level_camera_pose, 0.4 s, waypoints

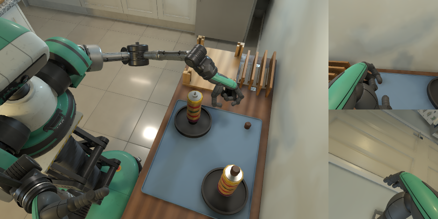R -127 394 49, 98 -17 -1, 1 11 -99, 96, tips 15 -12 123, 21 106 124, 4 106 125, -13 107 122, -28 104 102. L 189 687 486, 4 86 -51, -100 -1 -10, 19, tips 17 -23 106, 17 -71 107, 7 -43 73, -10 -39 63, -22 -39 57. Base. Camera 855, -5 82 58, 100 6 0
R468599262598483499501511401096t500500500i500500500m500500500r500500500l500500500 L547672371504586449400499490019t500500500i500500500m500500500r500500500l500500500 B500500500

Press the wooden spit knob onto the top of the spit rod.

L576702373500587451400500500019i500499501m500500501r500499503l500500503
